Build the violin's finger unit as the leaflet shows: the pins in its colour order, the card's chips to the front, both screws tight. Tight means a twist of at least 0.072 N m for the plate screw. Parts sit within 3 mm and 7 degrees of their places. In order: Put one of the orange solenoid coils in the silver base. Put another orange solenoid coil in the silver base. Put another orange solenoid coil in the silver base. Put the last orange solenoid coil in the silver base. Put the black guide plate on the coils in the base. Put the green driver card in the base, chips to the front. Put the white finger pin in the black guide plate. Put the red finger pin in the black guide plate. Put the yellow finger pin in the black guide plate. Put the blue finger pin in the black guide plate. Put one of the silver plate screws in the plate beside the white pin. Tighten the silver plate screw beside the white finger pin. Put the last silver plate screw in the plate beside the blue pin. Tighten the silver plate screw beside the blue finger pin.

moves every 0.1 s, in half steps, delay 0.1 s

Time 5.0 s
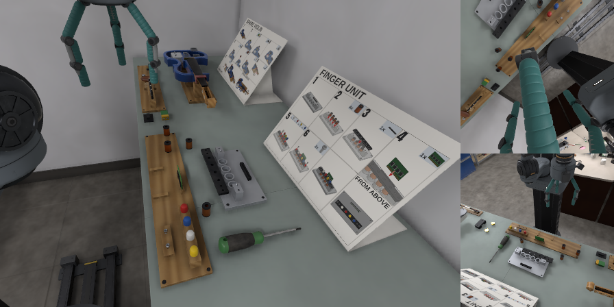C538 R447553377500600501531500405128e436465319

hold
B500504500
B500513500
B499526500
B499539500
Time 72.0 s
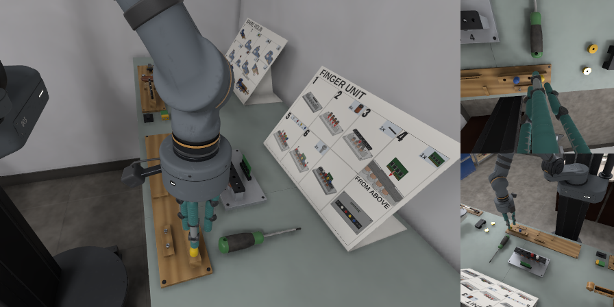C538 R492603318500600500586500448032e454484323

R499512497
hold
hold
hold
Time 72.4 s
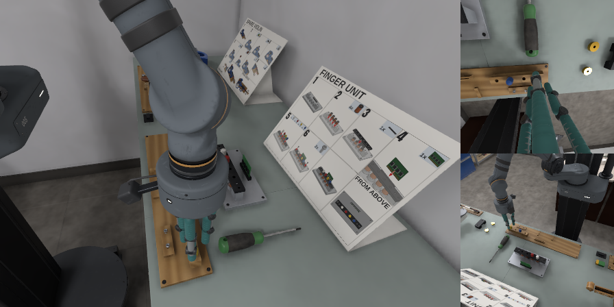C538 R492606316500600500586500448032e455486321

hold
hold
R500504500
R501510498
R501520498
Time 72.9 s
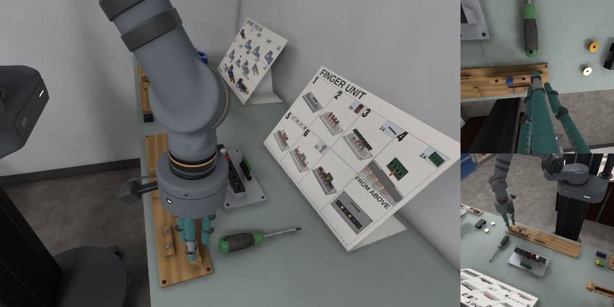C538 R491607316500600500586500448032e455486321

R500528500500500500497
R500524500
R500516500500500500477
hold
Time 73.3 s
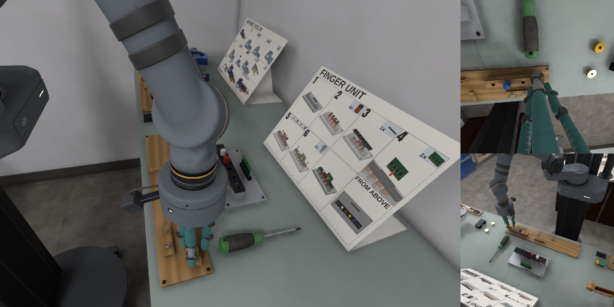C538 R492612315500600500586500448029e458489320

R500502500
hold
hold
hold
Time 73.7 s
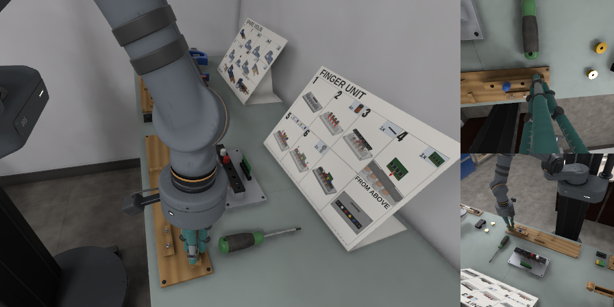C538 R492612315500600500586500448016e458490320

R500498500
R500490500
R499478502
R500456504
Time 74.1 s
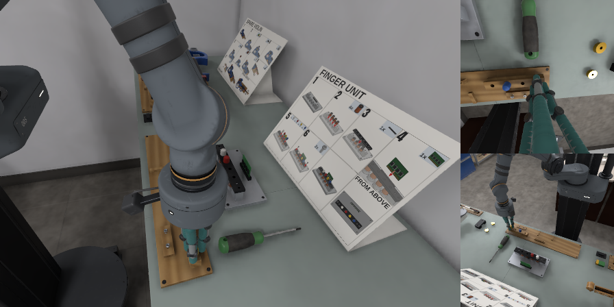C538 R492612315500600500586500448015e458489320

R503438511
R509436528
R515446550
R523466577
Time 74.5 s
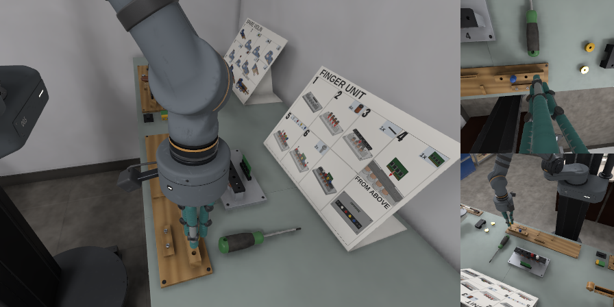C538 R492600318501600500585500448015e452482323

R529484599
R535494609
R533498613
R535500614
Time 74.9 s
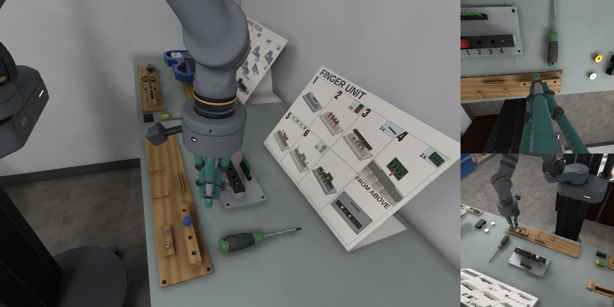C538 R498595338500600500585500448015e454481336

R535500614
R532504605
R527510591
R521520569501500498500
